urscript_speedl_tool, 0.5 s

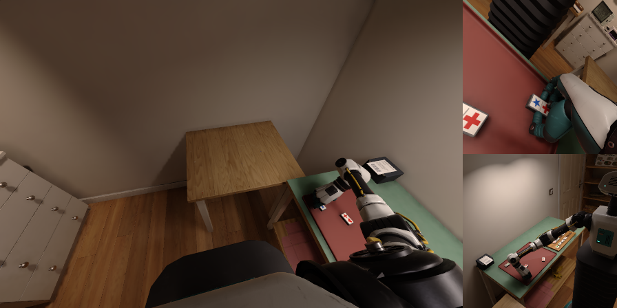R 429 737 309, 0 100 0, -93 0 -37, 13, tips 18 27 106, 18 66 107, 6 44 71, -10 40 63, -21 39 57. Base. Camera 744, 0 75 66, 100 0 0

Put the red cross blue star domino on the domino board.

speedl(in_tool([-0.004, -0.006, -0.046, 0.00, 0.00, 0.10]), a=5)
rq_move(255)
set_thumb([0.000, 0.002, 0.001])
set_index([0.000, -0.003, 0.000])
set_middle([0.000, 0.000, -0.009])
set_ring([0.000, 0.000, -0.009])
set_little([-0.001, 0.000, -0.004])
set_base([0.000, 0.000, 0.000])
